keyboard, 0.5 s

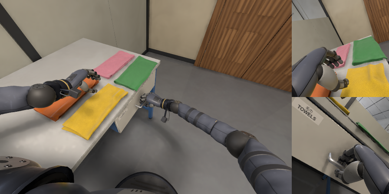R -17 612 459, -56 77 31, -67 -64 37, 9, tips 15 36 123, 21 60 124, 4 61 125, -12 59 121, -28 61 110. L -234 385 402, 30 86 42, -10 47 -88, 44, tips 15 -17 124, 21 -76 125, 4 -77 125, -13 -77 121, -28 -79 109. Base. Head 12 50. Camera 1280, 0 77 64, 100 0 0

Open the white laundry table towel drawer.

R> a2 r3 w1 x3 thumb -2 -13 4 index 0 -3 2 middle 0 -7 1 ring 0 -6 0 little 0 -3 -1
